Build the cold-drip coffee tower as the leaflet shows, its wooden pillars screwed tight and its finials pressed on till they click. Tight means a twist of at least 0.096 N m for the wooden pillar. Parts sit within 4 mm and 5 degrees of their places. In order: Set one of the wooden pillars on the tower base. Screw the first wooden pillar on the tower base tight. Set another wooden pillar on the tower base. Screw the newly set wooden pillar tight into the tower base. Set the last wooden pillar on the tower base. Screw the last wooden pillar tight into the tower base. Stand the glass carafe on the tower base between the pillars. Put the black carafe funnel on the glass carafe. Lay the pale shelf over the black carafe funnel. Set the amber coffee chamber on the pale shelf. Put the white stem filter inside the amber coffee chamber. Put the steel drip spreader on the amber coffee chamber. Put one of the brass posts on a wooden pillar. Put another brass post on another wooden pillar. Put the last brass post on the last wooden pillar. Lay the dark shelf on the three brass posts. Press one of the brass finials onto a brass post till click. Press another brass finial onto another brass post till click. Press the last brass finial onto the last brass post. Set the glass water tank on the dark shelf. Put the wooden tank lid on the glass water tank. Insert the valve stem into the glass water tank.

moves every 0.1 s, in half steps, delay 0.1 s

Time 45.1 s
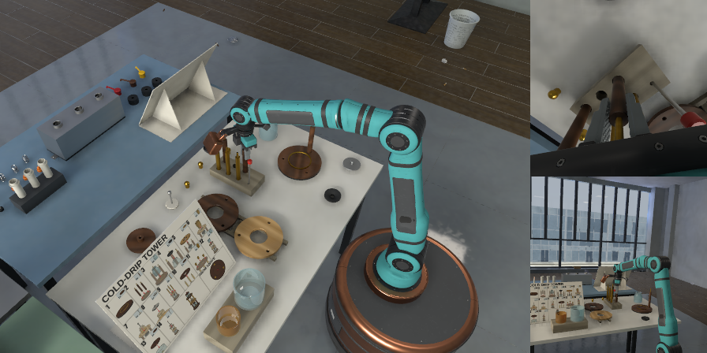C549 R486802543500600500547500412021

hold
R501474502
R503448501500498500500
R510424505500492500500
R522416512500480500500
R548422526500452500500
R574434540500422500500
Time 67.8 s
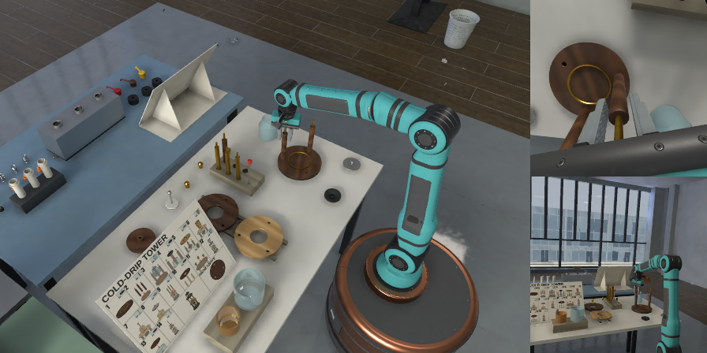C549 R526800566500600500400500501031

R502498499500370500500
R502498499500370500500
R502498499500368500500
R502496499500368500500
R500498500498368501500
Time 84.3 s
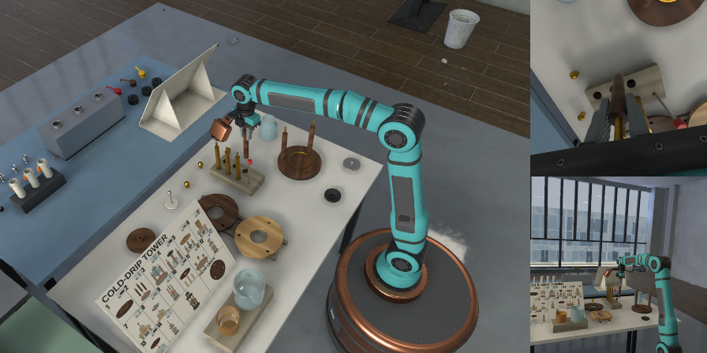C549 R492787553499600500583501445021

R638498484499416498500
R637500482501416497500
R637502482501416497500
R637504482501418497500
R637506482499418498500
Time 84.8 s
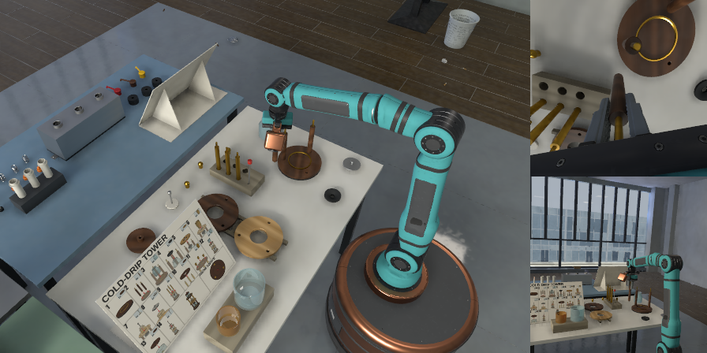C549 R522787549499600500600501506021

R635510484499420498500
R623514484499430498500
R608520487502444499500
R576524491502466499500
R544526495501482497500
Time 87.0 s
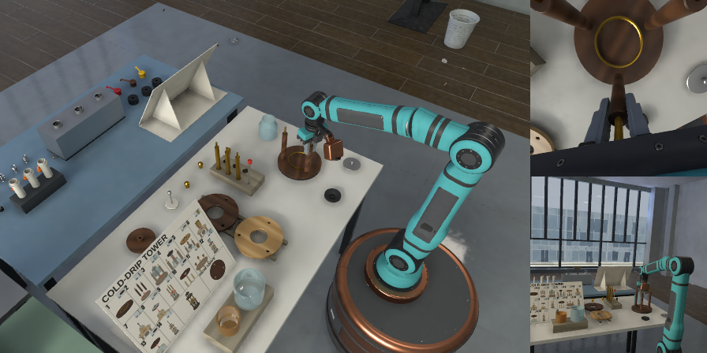C549 R550798546500600500583500555021

R502510499
hold
R502498499
hold
hold
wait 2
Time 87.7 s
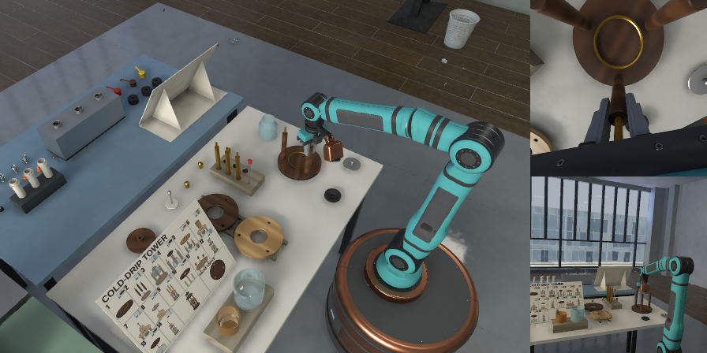C549 R550799546500600500583500555021

hold
R500498500500546500500
R500498500500590500500
R500500500500624500500
R500500500500630500500
R500500500500632500500
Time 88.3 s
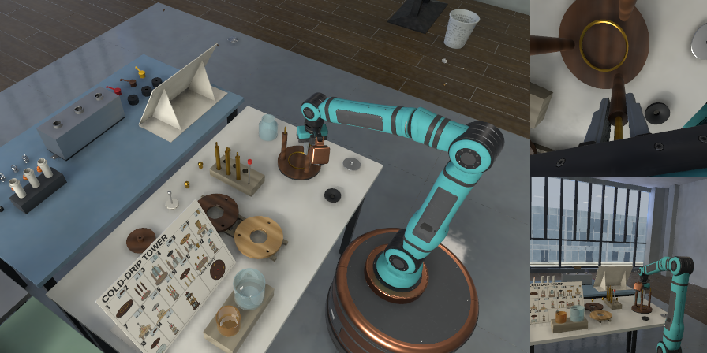C549 R550800546500600500600500496021

R500498500501632502500
R500498500501632502500
R500500500501632502500
R500500500501632502500
R500500500501632502500
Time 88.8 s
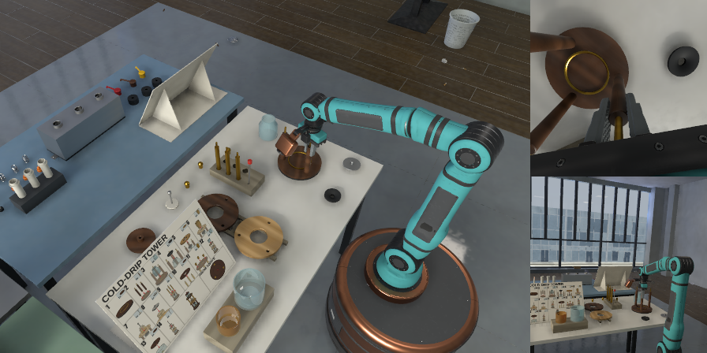C549 R550800546501600500549500413021

R500500500501632502500
R500500500501632502500
R500500500501632502500
R500500500501632502500
R500500500501632502500
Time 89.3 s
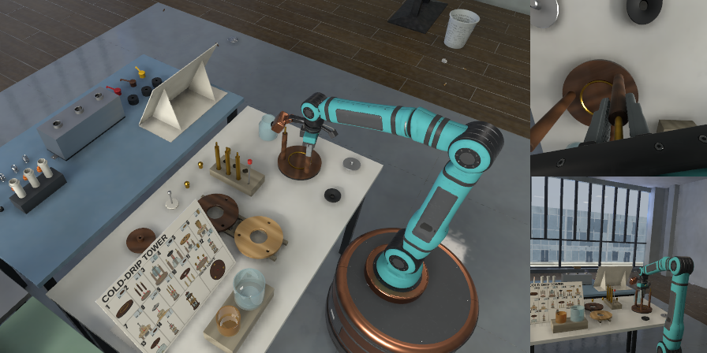C549 R550800546500600499452500413021

R500500500503632501500
R500500500502632499500
R500500500502632499500
R500500500502632499500
R500500500502632499500
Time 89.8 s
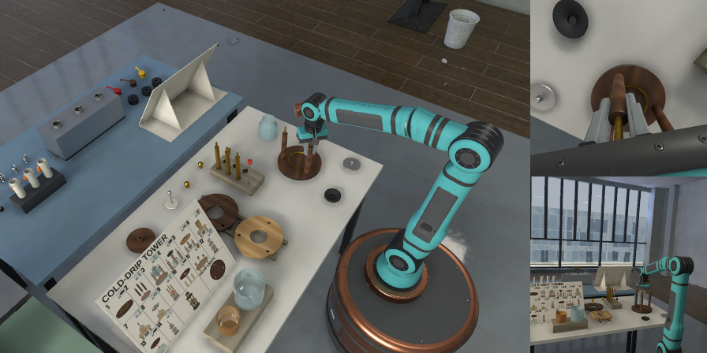C549 R550800546500600499400500495021

R500500500500632500500
R500500500500632500500
R500500500500632500500
R500500500500632500500
R500500500500632500500
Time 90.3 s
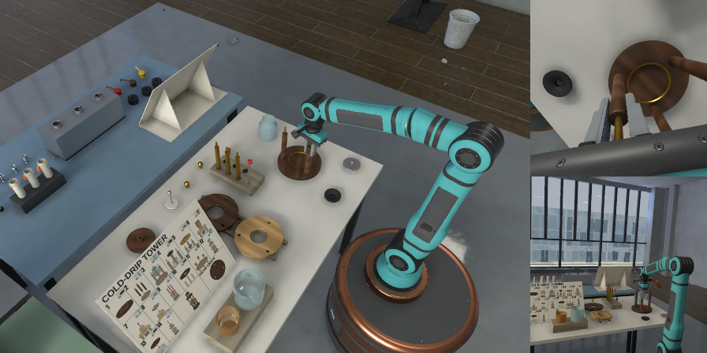C549 R550800546500600500443500582021

R500500500500632500500
R500500500500632500500
R502498499500626500500
R502498499500588500500
R502498499500544500500
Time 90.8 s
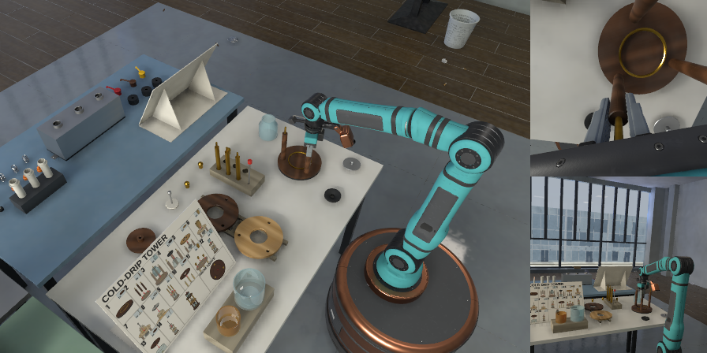C549 R550800546500600500534500594021

hold
hold
hold
R500500500500454500510
R500500500500410500500
R502500499500376500500
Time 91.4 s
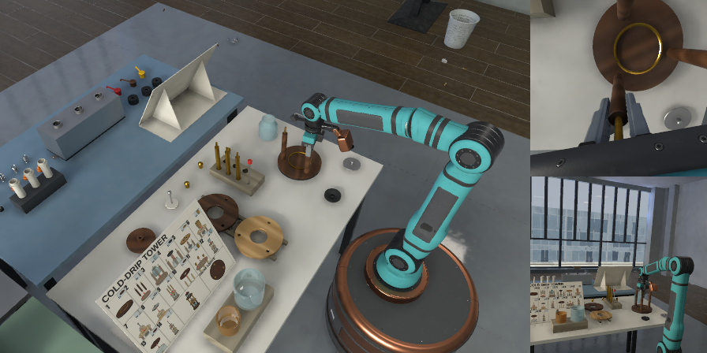C549 R550800546500600500526500597031

R502498499500370500500
R502496499500368500500
R502496499502368499500
R502498499502368499500
R501498497501368502500
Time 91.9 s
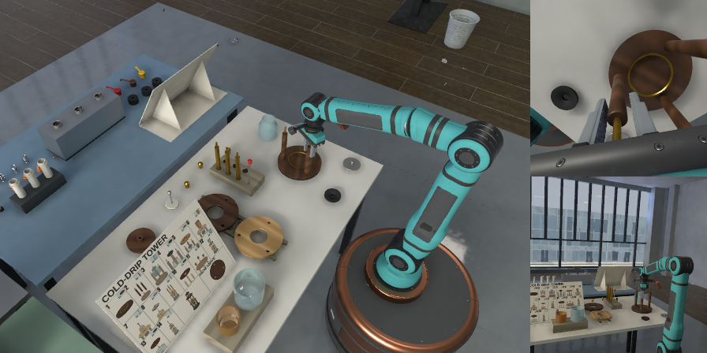C549 R550800546500600499432501574031

R501498497501368502500
R502498499501368502500
R502498499500368500500
R502498499500368500500
R502498499500368500500
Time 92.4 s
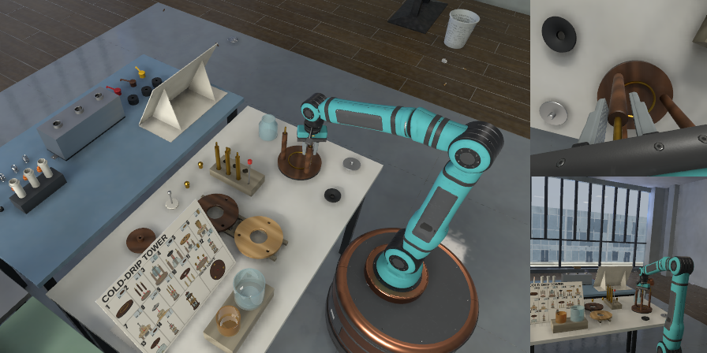C549 R549800546501600500402501481031

R502498499501368502500
R502498499501368502500
R502498499498368501500
R502498499500370500500
R502498499500370500500
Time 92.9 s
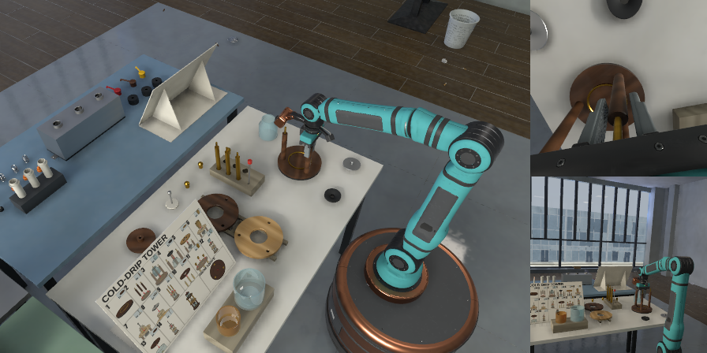C549 R550800546500600500465500406031

R502498499500368500500
R502496499498368501500
R500498500497368499500
R500498500499368498500
R502498499500368500500
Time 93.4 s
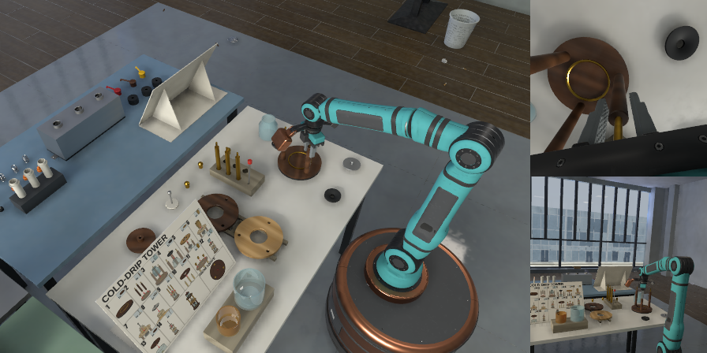C549 R550800546500600500561500421031

R502498499500368500500
R502498499500370500500
R500498500499368498500
R502498499499368498500
R502498499499384498479
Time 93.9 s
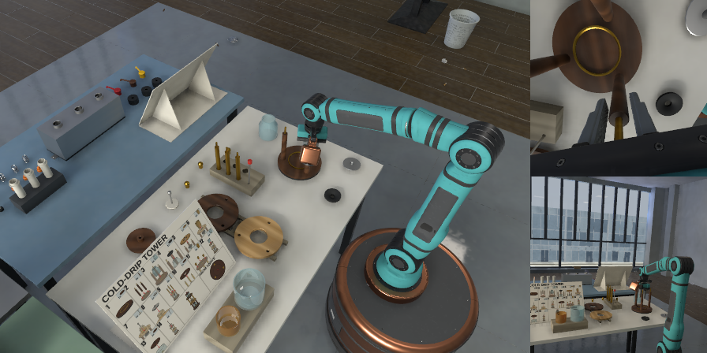C549 R549800546500600500600500510031

R502498499500460500500
R502498499500546500500
R502498499500608500500
R502498499500628500500
R502498499500632500500
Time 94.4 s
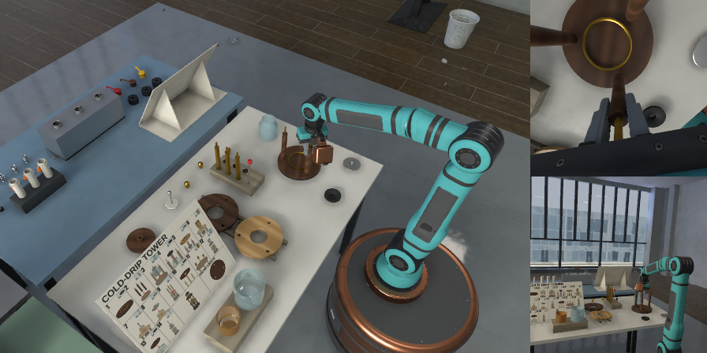C549 R550800546500600500600500506021

R502498499500632500500
R501498497500632500500
R499498498500632500500
R499498498500632500500
R500498500500632500500
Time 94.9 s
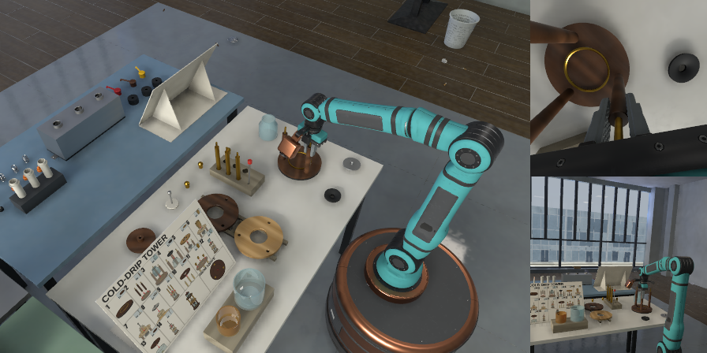C549 R550800546500600500557500418021

R500498500500632500500
R500498500500632500500
R500498500500632500500
R500498500500632500500
R500498500500632500500
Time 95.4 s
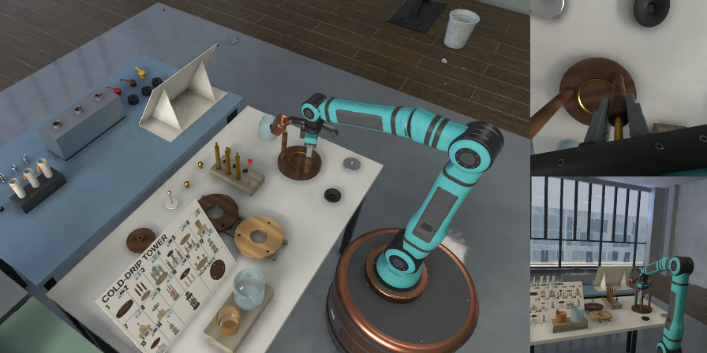C549 R550800546500600500460500408021

R500498500500632500500
R500498500500632500500
R500498500500632500500
R500498500500632500500
R500498500500632500500
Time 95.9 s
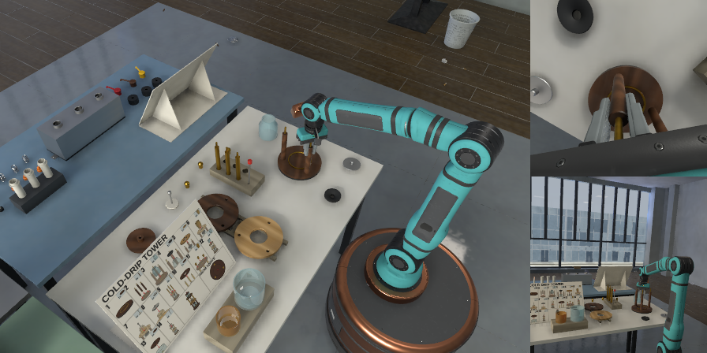C549 R550800546500600500401500486021

R500498500500632500500
R500498500500632500500
R500498500500632500500
R500498500500630500500
R500498500500630500500
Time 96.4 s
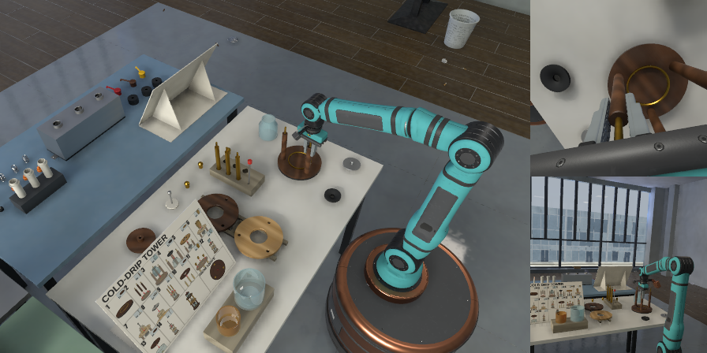C549 R550800546500600500436500577021

R500498500500632500500
R502498499500632500500
R502498499500624500500
R502498499500586500500
R500498500500544500500
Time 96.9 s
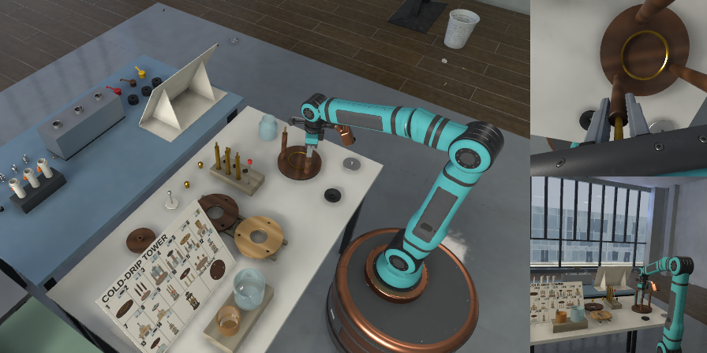C549 R550800546500600500528500596021

hold
hold
hold
R502498499500454500510
R502498499500410500500
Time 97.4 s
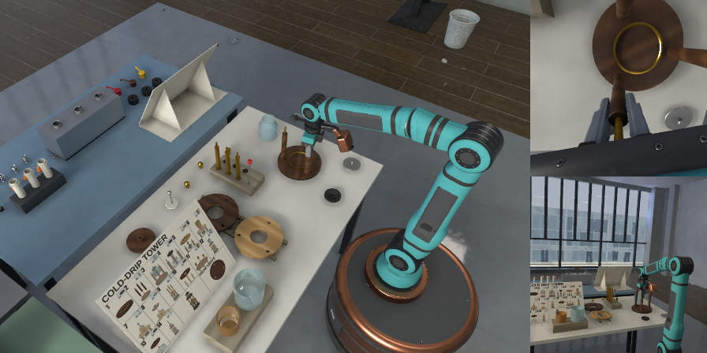C549 R550800546500600500538500593023

R502498499500376500500
R502498499500368500500
R502498499500368500500
R502498499500368500500
R502496499501368502500
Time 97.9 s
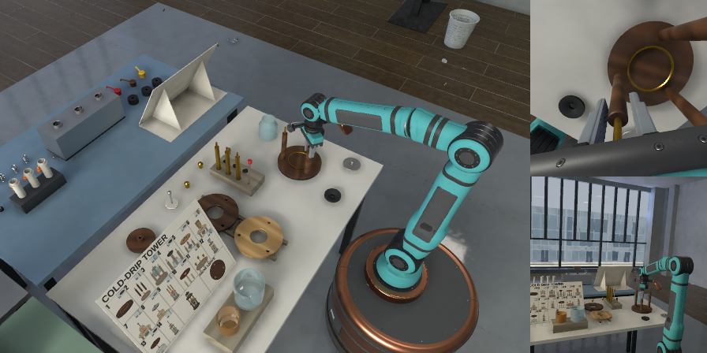C549 R550800546500600499449501586031

R501496497501368502500
R501498497501368502500
R502498499501368502500
R502498499501368502500
R502498499500368500500
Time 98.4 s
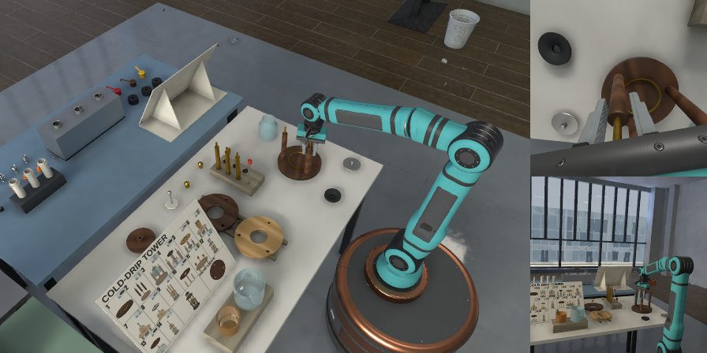C549 R549800546500600499400500501031

R502498499500368500500
R502498499500368500500
R502498499501368502500
R502498499501370502500
R502498499500370500500
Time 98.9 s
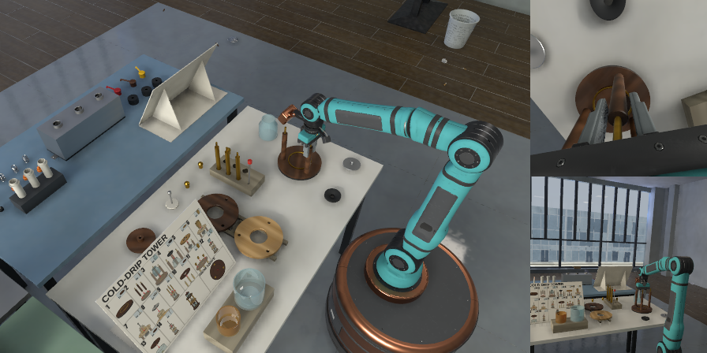C549 R550800546501600500447501415031

R502498499500368500500
R502498499498368501500
R502498499498368501500
R500498500499368498500
R500498500499368498500
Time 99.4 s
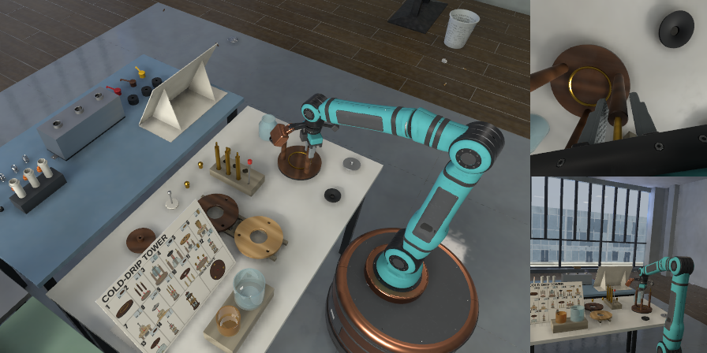C549 R550800546500600500543501410031

R500498500500368500500
R502498499500370500500
R502498499500368500500
R502498499499368498500
R502498499499368498500
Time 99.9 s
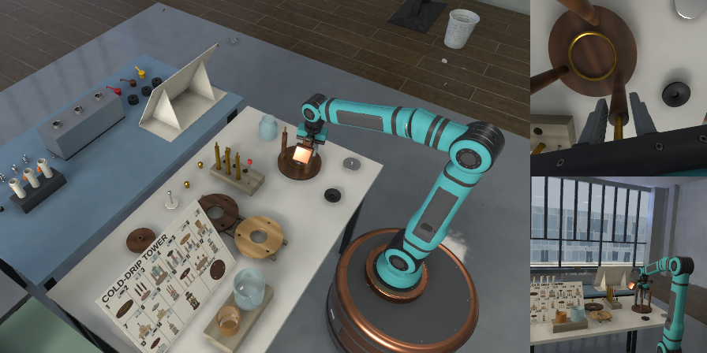C549 R550800546499600501599501490031

R502498499499384498479
R502498499500458500500
R500498500500546500500
R500498500500608500500
R500498500500630500500
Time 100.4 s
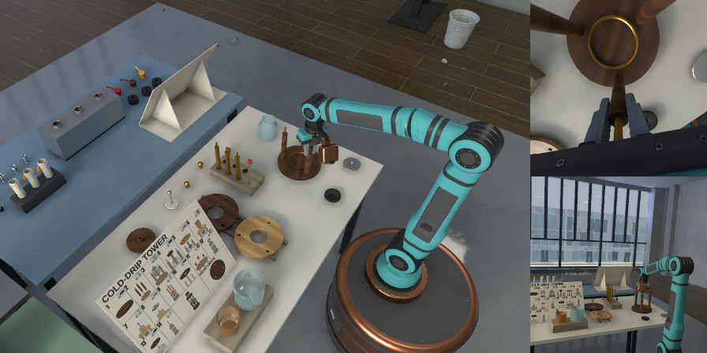C549 R550800546500600500597500526021

R502498499500634500500
R502498499500634500500
R502498499500632500500
R500498500500632500500
R500498500500632500500
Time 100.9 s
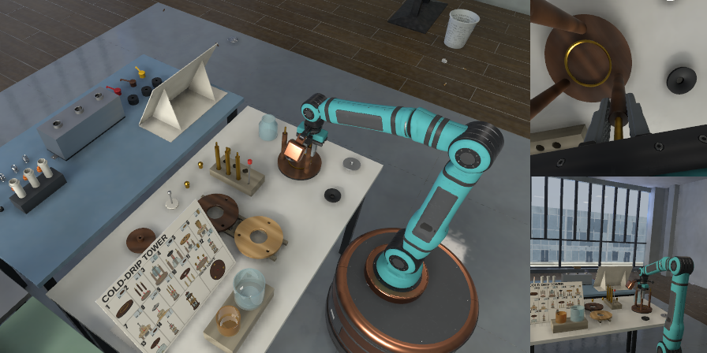C549 R550800546500600500573500431021

R500498500500632500500
R500498500500632500500
R500498500500632500500
R500498500500632500500
R500498500500632500500
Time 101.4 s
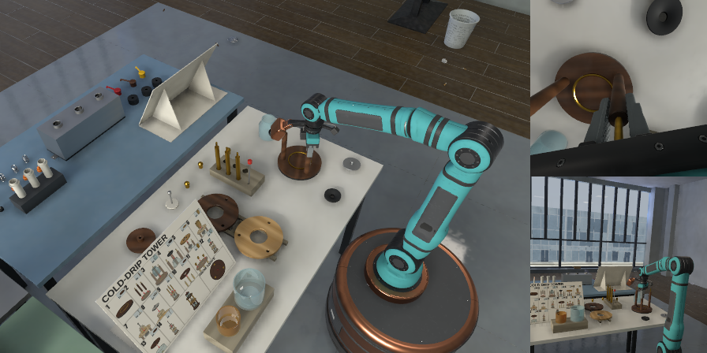C549 R550800546500600500479500402021

R500498500500632500500
R500498500500632500500
R500498500500630500500
R500498500500630500500
R500498500500632500500
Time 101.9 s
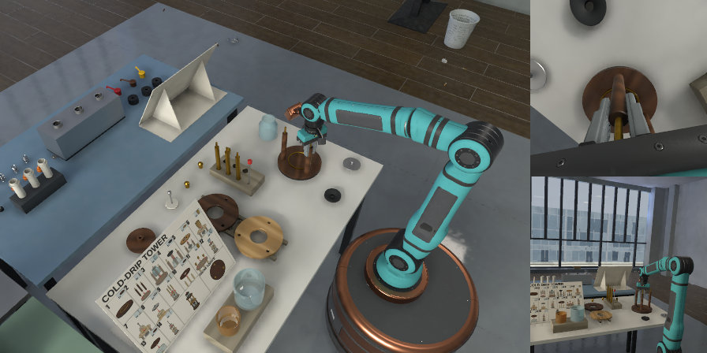C549 R550800546500600500406500466021

R500498500500632500500
R500498500500632500500
R500498500500632500500
R500498500500632500500
R500498500500632500500
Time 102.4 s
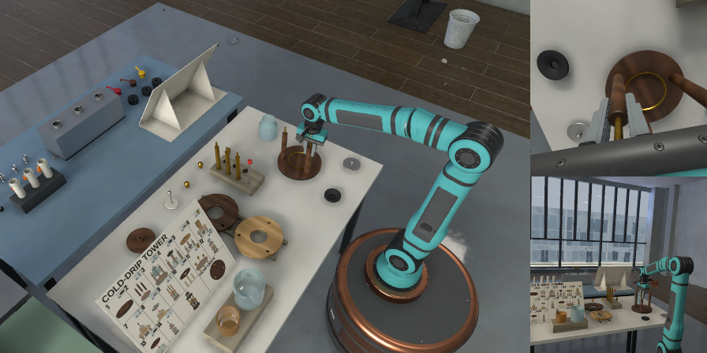C549 R550800546500600500421500562021

R500498500500632500500
R500498500500632500500
R500498500500632500500
R500498500500624500500
R502498499500586500500
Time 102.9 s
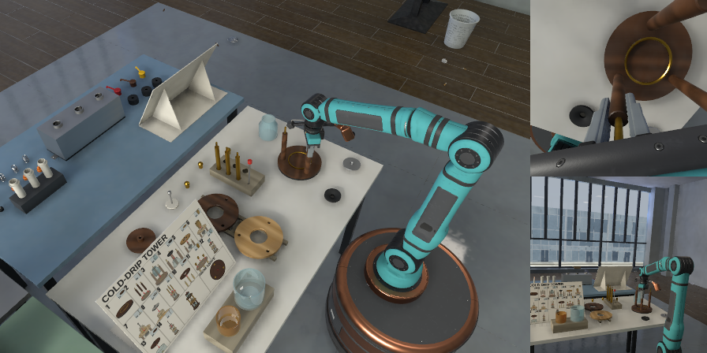C549 R550801546500600500511500599021

R502498499500542500500
R502498499500512500500
hold
hold
R500498500500454500510
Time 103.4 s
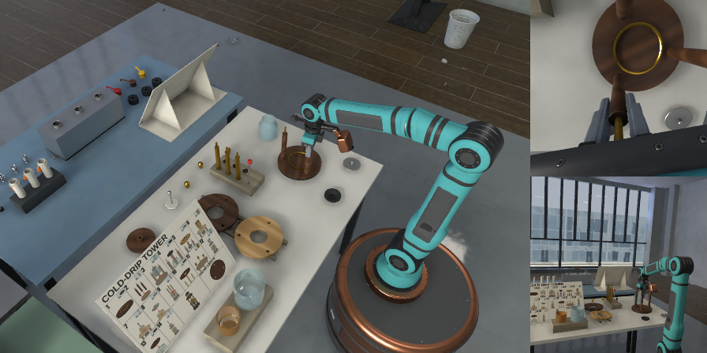C549 R550801546500600500539500592021

R500498500500410500500
R502498499500376500500
R502498499500368500500
R501496497500368500500
R501498497500368500500
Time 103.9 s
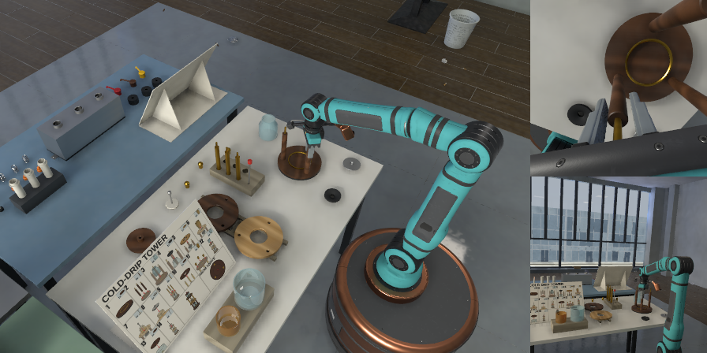C549 R550801546500600499467501594031

R502498499501368502500
R502498499501368502500
R502496499501368502500
R502498499503368501500
R502498499501368502500
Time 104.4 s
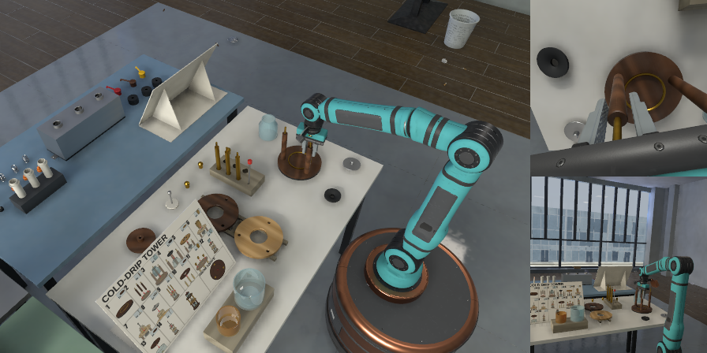C549 R549800546500600499402500521031

R502498499500368500500
R502498499500368500500
R502498499500368500500
R502498499501370502500
R502498499501370502500
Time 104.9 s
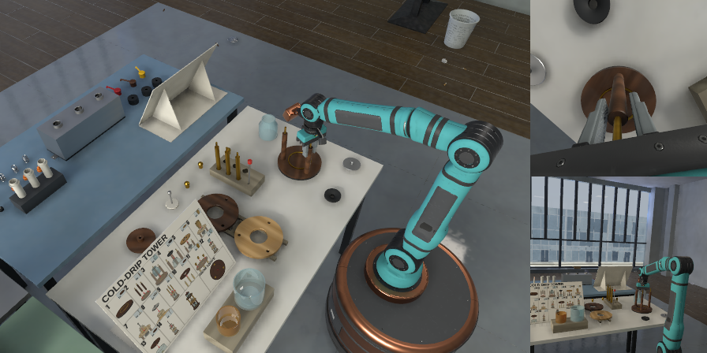C549 R549801546501600500431501428031

R502498499500368500500
R502498499500368500500
R502498499498368501500
R502498499498368501500
R502498499499368498500
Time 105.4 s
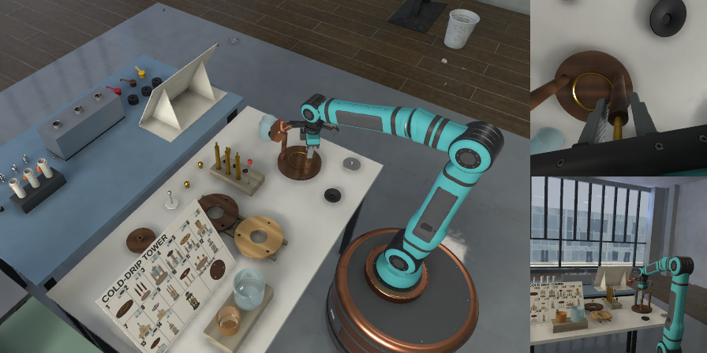C549 R550801546500600501524501403031

R500498500499368498500
R500498500500370500500
R500498500500370500500
R502496499500368500500
R502498499499368498500
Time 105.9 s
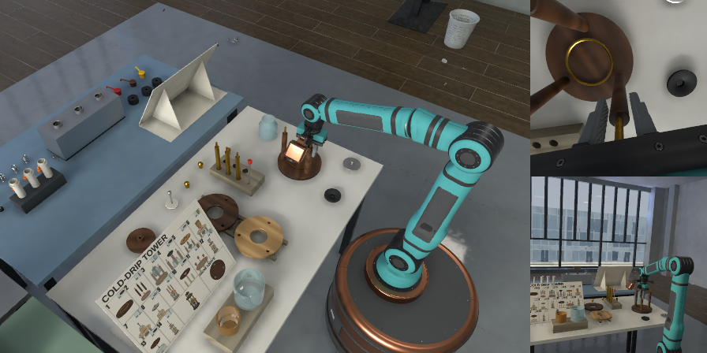C549 R549801546499600501595501469031

R502498499499368498500
R502498499499384498479
R502498499500458500500
R502498499500544500500
R502498499500608500500
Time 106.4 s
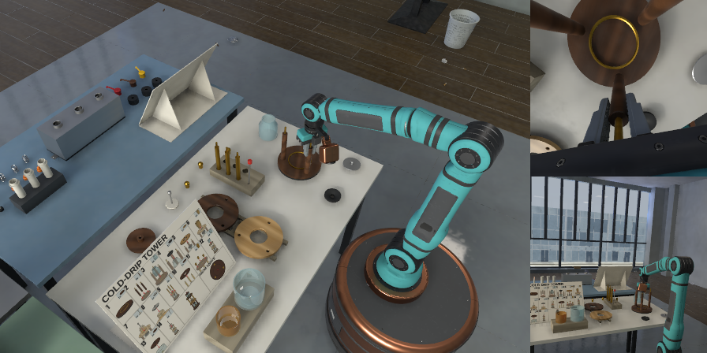C549 R550800546500600500591501541021

R502498499500630500500
R502498499500634500500
R501498497500634500500
R501498497500632500500
R501498497500632500500
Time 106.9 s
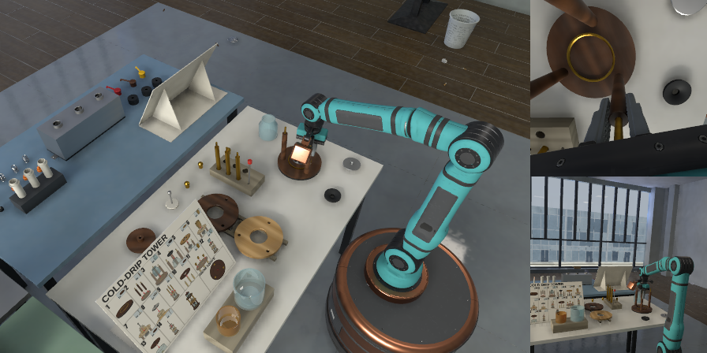C549 R550801546500600500585500447021

R499498498500632500500
R500498500500632500500
R500498500500630500500
R500498500500630500500
R499498498500632500500
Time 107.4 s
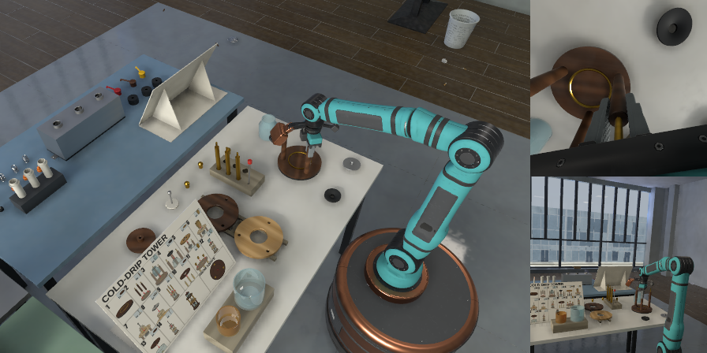C549 R550801546500600500500500400021

R499498498500632500500
R500498500500632500500
R500498500500632500500
R500498500500632500500
R500498500500632500500
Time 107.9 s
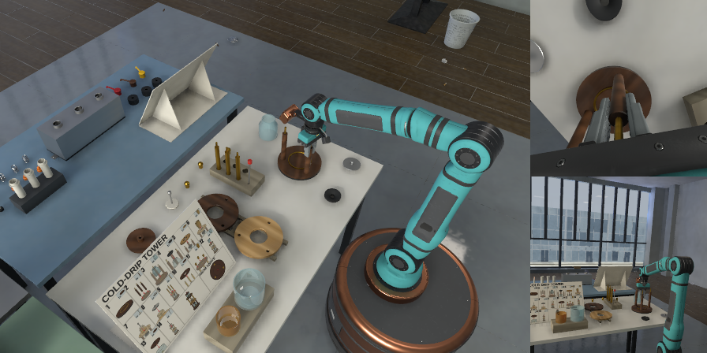C549 R550801546500600500415500447021

R500498500500632500500
R500498500500632500500
R500498500500632500500
R500498500500632500500
R500498500500632500500
